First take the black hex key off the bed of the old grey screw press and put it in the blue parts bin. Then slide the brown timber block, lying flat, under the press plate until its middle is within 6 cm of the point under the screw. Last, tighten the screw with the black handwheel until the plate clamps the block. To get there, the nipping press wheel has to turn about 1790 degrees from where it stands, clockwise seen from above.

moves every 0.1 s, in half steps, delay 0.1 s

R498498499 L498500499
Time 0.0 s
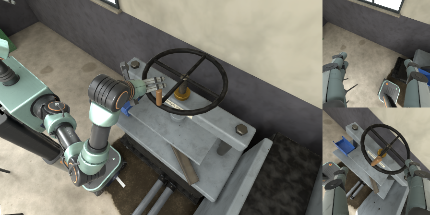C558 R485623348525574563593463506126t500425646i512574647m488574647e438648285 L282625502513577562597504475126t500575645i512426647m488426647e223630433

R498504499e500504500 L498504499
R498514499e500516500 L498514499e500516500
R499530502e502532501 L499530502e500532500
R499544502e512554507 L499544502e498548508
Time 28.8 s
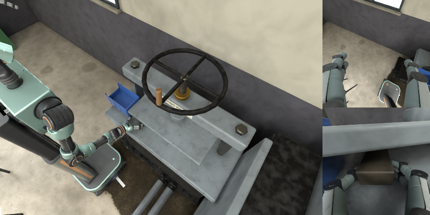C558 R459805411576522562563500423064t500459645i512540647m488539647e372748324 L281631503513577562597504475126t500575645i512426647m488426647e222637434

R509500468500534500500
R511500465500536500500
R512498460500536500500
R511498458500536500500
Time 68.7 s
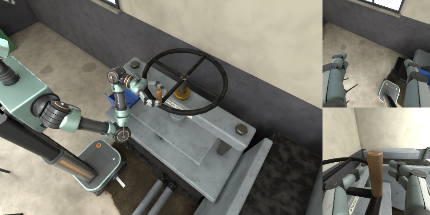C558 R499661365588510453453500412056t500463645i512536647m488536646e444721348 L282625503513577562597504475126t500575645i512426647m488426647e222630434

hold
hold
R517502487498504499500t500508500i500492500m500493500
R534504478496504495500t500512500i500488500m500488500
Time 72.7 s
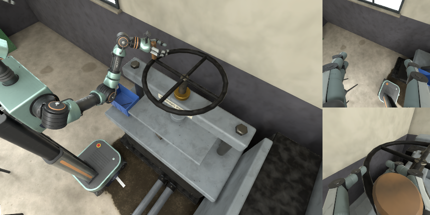C558 R506665450594532511512500401044t500469645i512530647m488530647e420707403 L281625502513577562597504475126t500575645i512426647m488426647e222630434

R611500556499492502500i500508499
R609500539498494503500i500504500
R580500515500496507500i500501500 L503496490
R534496497501498510500i500496501
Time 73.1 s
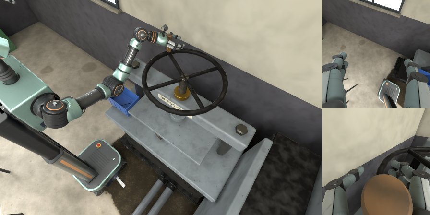C558 R531665465593533515517499401058t500463645i512541646m488536647e433691403 L282625504513577562597504475126t500575645i512426647m488426647e222630433

R460486486504506514500
R404484478507512520500i500496500
R405498456514522524500
R441518430521532527500
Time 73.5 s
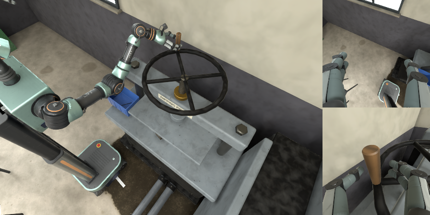C558 R525664462590542513513504401057t500463645i512537647m488536647e433688405 L282625502513577562597504475126t500575645i512426647m488426647e222631433

R493534414529538522500i500499500
R533542413531540518500
R554552428529544517500
R557552455523542516500
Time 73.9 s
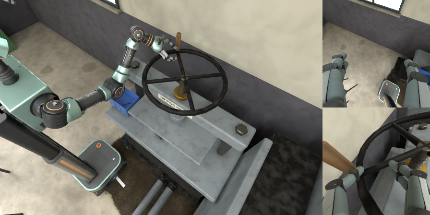C558 R520670447584554501486523404056t500463645i512536646m488536647e434693401 L281625503513577562597503475126t500575645i512426647m488426647e222630433

R546538481516532512500
R540522498509518508500
R557516510508512507500i500504502
R573512513507506509500i500504503
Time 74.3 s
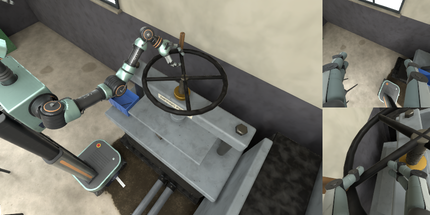C558 R528676441578562489462532414055t500463645i512533645m488536647e440686400 L280625502514577562597503475126t500575645i512426647m488426647e222630434

R586514511503494506500
R595518505501482503500
R600522492499472502500i500493503
R607522477499464502500i500492502 L514496499
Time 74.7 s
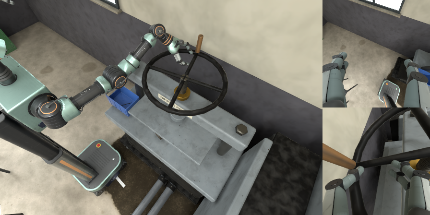C558 R542676444576565490462532413058t500463645i512541646m488536647e445667399 L280625502513577562597503475126t500575645i512426647m488426647e222629433

R599518454497464501500
R581502434496470500500
R556494421496482500500
R539494414496494502500i500502500 L491498492
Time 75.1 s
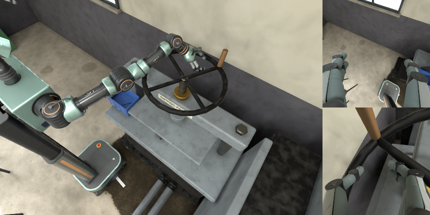C558 R562680434575566504480528406054t500463645i512533648m488536647e452660389 L283625503513577562597504475126t500575645i512426647m488426647e222630433

R527498416495504504500i500502500
R521500417495514504500i500504500
R512506417496520507500i500503499
R505506413495524509500m500504500
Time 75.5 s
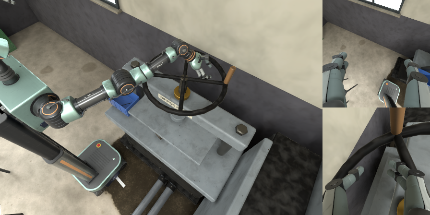C558 R567679418573568498474525407054t500463645i512535648m488532647e456658382 L281625503513577562597503475126t500575645i512426647m488426647e222631434

R496506409497528510500m500506500 L502496492
R487506411498530511500m500507500
R480506421497530510500m500508500
R476506435497526510500m500509500
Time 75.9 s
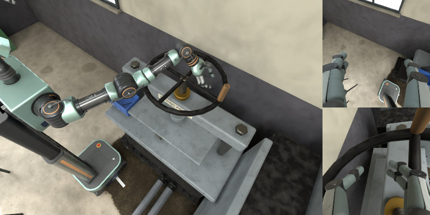C558 R565680402565574481453520414054t500463645i512536647m488532647e458660379 L282625503513577562597504475126t500575645i512426647m488426647e222631434

R476506451498524508500m500508500
R479502464498522503500m500505500
R484482479497516498500m500499500 L499500502
R488454488493510491500m500496500
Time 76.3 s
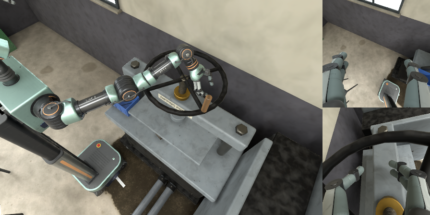C558 R561681392558576470439516422058t500463645i512536647m488540647e459662377 L282625502513577562597504475126t500575645i512426647m488426647e222631434

R483424490493502489500
R473400482491494488500
R459396471488488488500
R446402461486486492500
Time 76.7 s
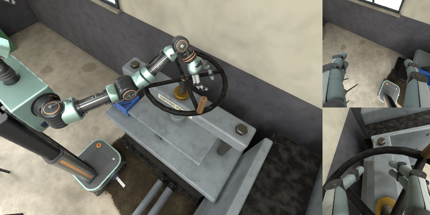C558 R557664389564569466440516422056t500463645i512536647m488537647e459663378 L282625503513577562597504475126t500575645i512426647m488426647e222631434

R440422453485488494500
R438438445484488495500
R439460434482490492500
R449488426483492485500
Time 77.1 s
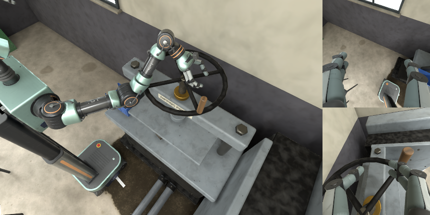C558 R546649380570563465448511416056t500463645i512536647m488536647e460672375 L282625503513577562597504475126t500575645i512426647m488426647e222630434

R460520425482494483500
R473546431483496485500
R487560439483496490500
R499562446486498496500
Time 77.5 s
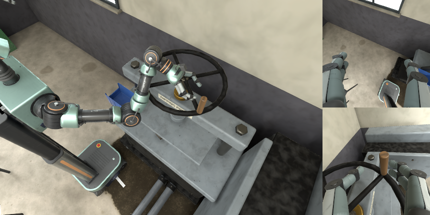C558 R537653365579548461453505412056t500463645i512536647m488536647e462689357 L282625503513577562597504475126t500575645i512426647m488426647e222630434

R519552456489498496500
R546538462492494490500
R546520474494492490500
R522506487
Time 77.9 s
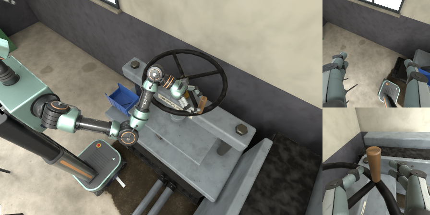C558 R544663356582540460457500410056t500463645i512536647m488536647e460695336 L282625503513577562597504475126t500575645i512426647m488426647e222630434

hold
R497496501
hold
R510500494499498497500t500508500i500491500m500492500
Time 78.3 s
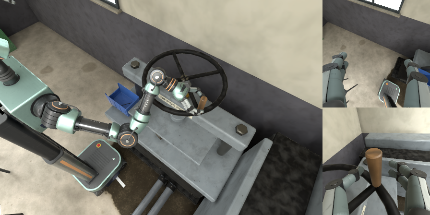C558 R545664355583539461458500409056t500463645i512536647m488536647e460694332 L282625503513577562597504475126t500575645i512426647m488426647e222630434

R533506487498496492500t500512500i500488500m500488500
R547512479496496491500t500512500i500488500m500488500
R544514473498498492500t500512500i500487500m500488500
R533512475499500495500t500512500i500488500m500488500
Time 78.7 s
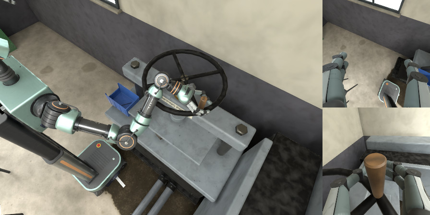C558 R553665352586534462460500409034t500474645i512525647m488525647e460694329 L282625503513577562597504475126t500575645i512426647m488426647e222630434

R521504484t500503499i500497499m500497499
R499496490499502497500t500513495i500489496m500489496
R470492487499506495500t500502499i500498499m500498499
R446490485495510492500t500511497i500490498m500491498
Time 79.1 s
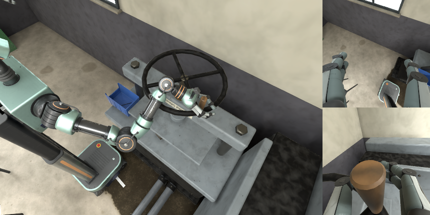C558 R556666349586532461458501409012t500485643i512514645m488515645e459693327 L282625503513577562597504475126t500575645i512426647m488426647e222630434

R429490486494510490500t500517493i500486495m500486495
R411496494492512490500t500498501i500502501m500502501
R388502506488510488500t500503499i500499500m500499500
R381496516487510483500t500489505i500508504m500507504
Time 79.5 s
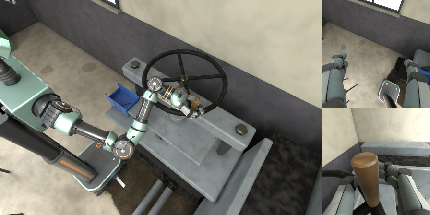C558 R541666348585524453451499413000t500491642i512508644m488509643e457692317 L283625502513577562597504475126t500575645i512426647m488426647e222630434

R391480524487510474500t500493504
R401480534490506473500t500493504
R404496545491502483500t500499501m500502501
R408506553497496498500i500501500
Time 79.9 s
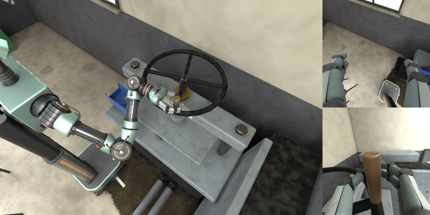C558 R518663354585505448447501415014t500482647i512513646m488513646e453701318 L281625502513577562597504475126t500575645i512426647m488426647e222630434

R414506559504492509500t500504498
R420502569509486517500t500505498
R430504584509480519500t500505498i500494498m500493498
R440506597508476521500i500493497m500492497 L494502506
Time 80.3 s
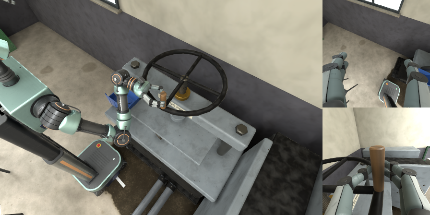C558 R501665365588514454454500411022t500484646i512522649m488523649e445720343 L282624501513577562597504475126t500575645i512426647m488426647e223630434

R453506612507472520500t500504499i500490497m500488497
R463504622506470517500t500506498i500490497m500486496 L503502511
R470502626505468515500t500507497i500492497m500489496 L504500505
R477500626505468512500t500497501i500499500m500496499
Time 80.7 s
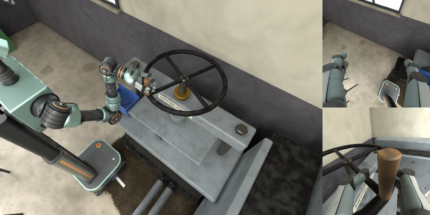C558 R491666388592528473472500404008t500489644i512514646m488516647e426725378 L281625503513577562597504475126t500575645i512426647m488426647e222630434

R488500623504470509500
R501500619500470507500i500503502 L498496492
R518500620500472504500
R530502622501474503500
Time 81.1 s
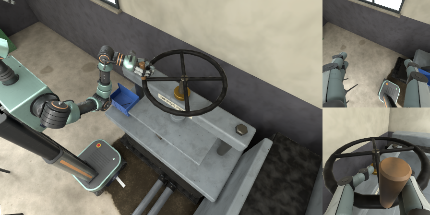C558 R488667412594534492491500400011t500486645i512515646m488513646e410720398 L281625503513577562597504475126t500575645i512426647m488426647e222630433

R541502615500480500500
R545502594501486498500
R529500552501492498500i500499500
hold
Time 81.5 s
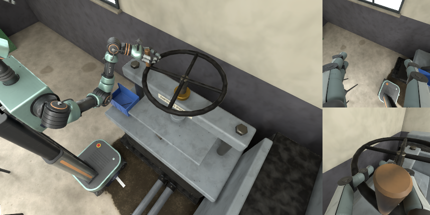C558 R496667438594535506506500400012t500485645i512515647m488514646e412714402 L282625503513577562597504475126t500575645i512426647m488426647e222630434

R498496492
hold
hold
hold
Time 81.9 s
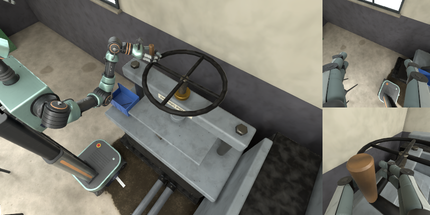C558 R496667439594534507507501400012t500485646i512514647m488514646e412713402 L281625503513577562597504475126t500575645i512426647m488426647e222630434

R517498519501496498500t500495500i500505500m500505501
R533498543499494497500t500485500i500513500m500514501
R551498558499492497500t500478500i500521500m500521500
R568498566500492496500t500483500m500518500 L501498494
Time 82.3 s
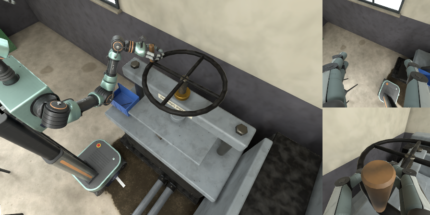C558 R501667445594533509509500400028t500476646i512521647m488521647e415712403 L281625503513577562597504475126t500575645i512426647m488426647e222630434

R588498568501490498500i500512499
R606502572500492500500i500506499
R615502561499492502500i500504500
R613502541498492503500i500503500
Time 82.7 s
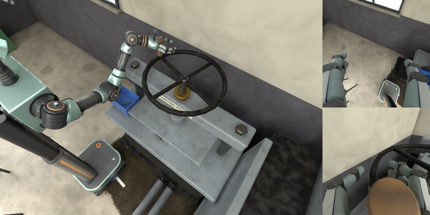C558 R519667460594531514515500401056t500463646i512537646m488535647e426701403 L281625503513577562597503475126t500575645i512426647m488426647e222630434

R581498516499496506500 L504496493
R535494495501498510500i500499500
R460486486505504515500i500498500
R404484478507512520500
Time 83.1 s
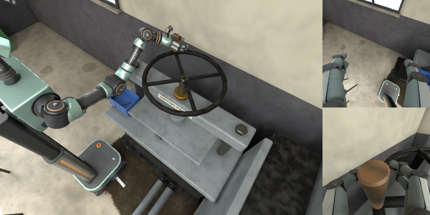C558 R533667464592537515516500401057t500463646i512538647m488536647e436688403 L282625503513577562597504475126t500575645i512426647m488426647e222630433

R405500456514524524500 L493500500
R443518431522532525500i500499500
R493534417529536522500
R531542412531540518500
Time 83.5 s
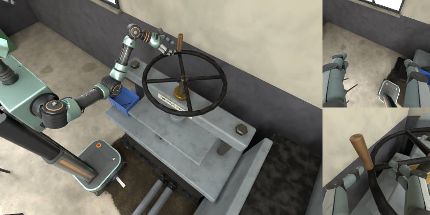C558 R516668454586550506498515401056t500463646i512537647m488536647e431692405 L280625503513577562597503475126t500575645i512426647m488426647e222630433

R554550428528544516500
R557554455525542517500
R546538481518532513500
R538516499509520508500 L493500500
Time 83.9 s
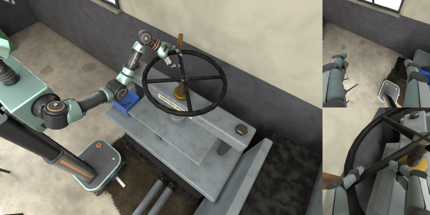C558 R527678441579560492466532411055t500463646i512535645m488536647e438692399 L282625502513577562597504475126t500575645i512426647m488426647e222630433

R552512510505510508500
R571510514506506506500i500502502
R587512510504494505500
R599518505501482503500
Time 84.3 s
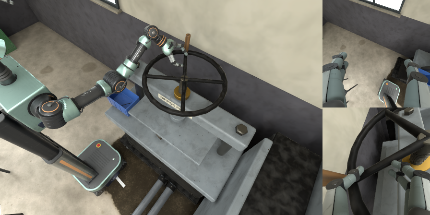C558 R534678444576564486457533416060t500463646i512544645m488536647e442678400 L279625503514577562597503475126t500575645i512426647m488426647e222630433

R608522490499470502500i500489503 L518496497
R610524472499462502500i500488503
R599518450497464501500i500493502
R581506434497472501500
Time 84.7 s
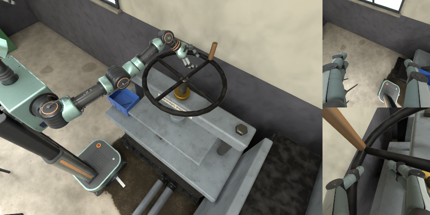C558 R554681440576566499472530409055t500463646i512533648m488536647e448664394 L282625503513577562597504475126t500575645i512426647m488426647e222630433

R556494421495484501500i500501500 L494496494
R535492416495496501500i500504499
R522494420496506502500i500505499
R514500422497512505500
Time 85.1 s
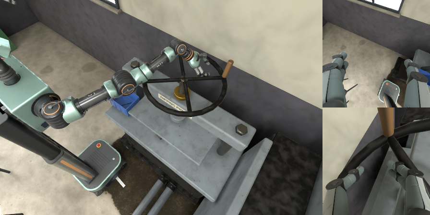C558 R565681427574567503480527406054t500463646i512532648m488536647e455661385 L282625503513577562597504475126t500575645i512426647m488426647e222631434

R509504417496520507500
R504508411495526509500m500505500
R496508409496530511500 L503496490
R487508408497532512500m500508500
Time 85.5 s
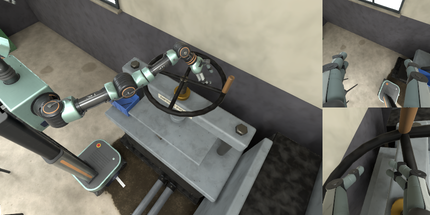C558 R567681412571570492466523409053t500463646i512536647m488530647e458662380 L281625504513578562597504475126t500575645i512426647m488426647e222630433

R482506417498528511500m500510499
R477508433497526510500m500511499
R476506451498524508500m500509499 L499498495
R478500466498522503500
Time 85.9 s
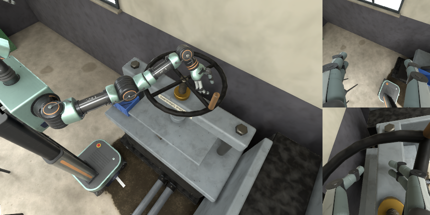C558 R563683394560576474443517419057t500463646i512536647m488538646e459663377 L282625502513577562597504475126t500575645i512426647m488426647e222631433

R483478481496516495500m500499500
R487452490493508491500m500496501
R482420487491500488500
R471394478489492487500 L498498496
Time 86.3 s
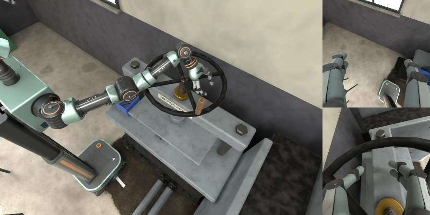C558 R560677391559573466437516424057t500463646i512536647m488538646e459664378 L282625503513577562597504475126t500575645i512426647m488426647e222630434

R456392469487488490500m500498500
R444402457488488493500
R436420448485488494500
R434442442482488494500
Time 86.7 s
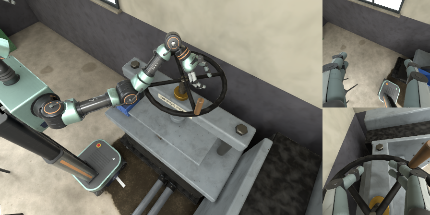C558 R550655384568565465444514418056t500463646i512536647m488536647e459669377 L282625502513577562597504475126t500575645i512426647m488426647e222630433

R440470432481490489500
R451498425482492483500
R466528424482494483500
R479550434485496486500
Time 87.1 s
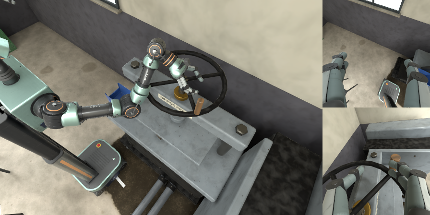C558 R539650370576553463452508413056t500463646i512536647m488536647e461683366 L282625503513577562597504475126t500575645i512426647m488426647e222630433

R491562444485496494500
R504562449485498498500
R527548458489498496500
R548532466493494489500
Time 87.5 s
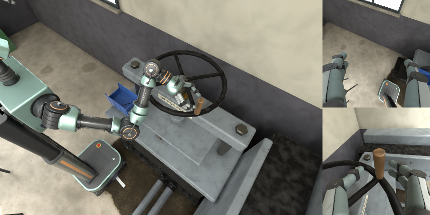C558 R539663359580544459454500411056t500463646i512536647m488536647e460695342 L282625502513577562597504475126t500575645i512426647m488426647e222630433

R541514478494492490500 L497500501
hold
hold
hold
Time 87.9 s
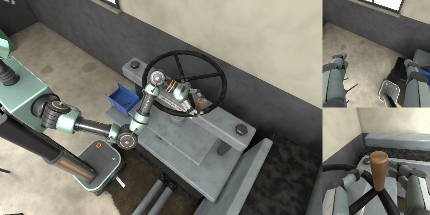C558 R546666355583539461458500409056t500463646i512536647m488536647e459695331 L282625502513577562597504475126t500575645i512426647m488426647e222630434

hold
hold
hold
hold
R498498499
